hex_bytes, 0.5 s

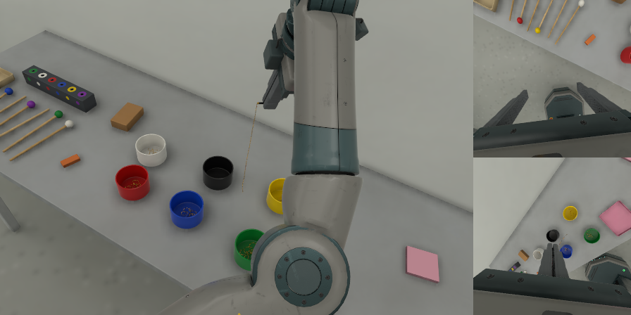R 96 443 555, -12 93 34, 11 36 -93, 3. L -620 592 550, 0 100 0, 100 0 7, 128. Camera 1630, 5 74 67, 100 -7 0

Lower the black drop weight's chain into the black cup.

65B48797F800800800FFF800800800800800800000
